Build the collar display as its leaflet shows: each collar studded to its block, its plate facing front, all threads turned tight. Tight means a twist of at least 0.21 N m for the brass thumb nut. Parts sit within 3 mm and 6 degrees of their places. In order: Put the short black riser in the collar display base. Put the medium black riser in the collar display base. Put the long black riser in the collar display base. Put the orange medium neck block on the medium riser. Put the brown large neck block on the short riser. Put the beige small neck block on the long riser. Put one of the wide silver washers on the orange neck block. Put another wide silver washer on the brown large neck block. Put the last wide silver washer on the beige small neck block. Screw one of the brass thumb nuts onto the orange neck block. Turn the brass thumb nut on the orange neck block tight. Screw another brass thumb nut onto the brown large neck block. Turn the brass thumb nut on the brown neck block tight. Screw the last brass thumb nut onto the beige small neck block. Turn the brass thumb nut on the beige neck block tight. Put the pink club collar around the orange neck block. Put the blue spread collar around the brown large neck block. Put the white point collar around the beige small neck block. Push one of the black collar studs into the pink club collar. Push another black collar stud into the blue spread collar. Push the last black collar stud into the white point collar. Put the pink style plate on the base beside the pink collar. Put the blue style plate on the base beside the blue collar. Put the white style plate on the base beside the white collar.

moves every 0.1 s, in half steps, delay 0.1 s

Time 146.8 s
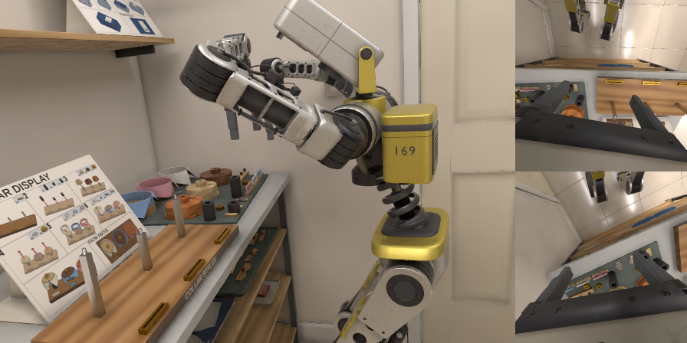C514 R515553580500600500454500411110e572510622 L492537510500600500455500411110e481495440

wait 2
R502500500500502500500
R504500498500506498500
R506502496500510496500
R508502494500514496500
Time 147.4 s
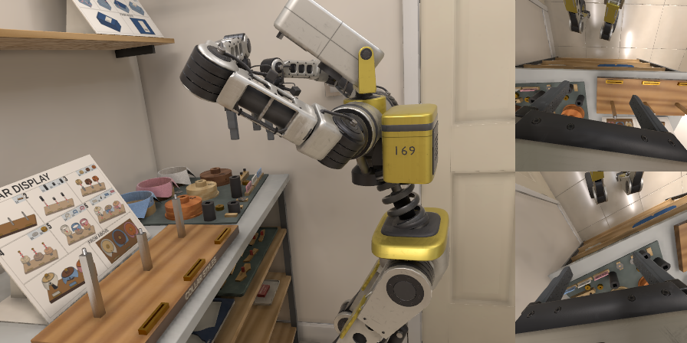C514 R516553580501600500452500412110e572510622 L492537510500600500455500411110e481495440

R510502491498516494500
R514502491498520492500
R515502489500524492500
R517500487499528490500
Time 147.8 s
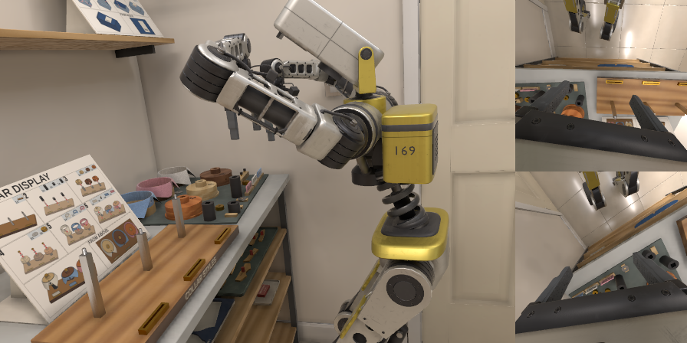C514 R518554578506600498440502420110e572509622 L492537510500600500455500411110e481495440

R519500487499532490500
R521502487501536488500
R523502487503538486500
R525500485503540484500
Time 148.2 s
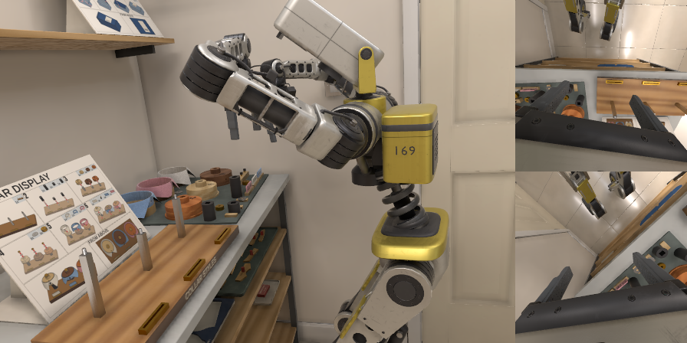C514 R522554575513599496422508438110e571508621 L492537510500600500455500411110e481495440

R527498482505544484500
R529498482507546482500
R531498482509548481500
R533498482511550479500
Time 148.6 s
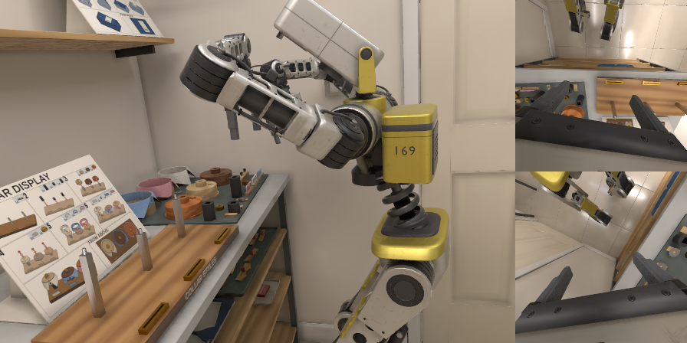C514 R528554571525597494408522468110e570506620 L492537510500600500455500411110e481495440

R535496482513554477500
R535494484517554477500e496494494
R537492484521556477500e494494494
R537492482523556475500e496492494
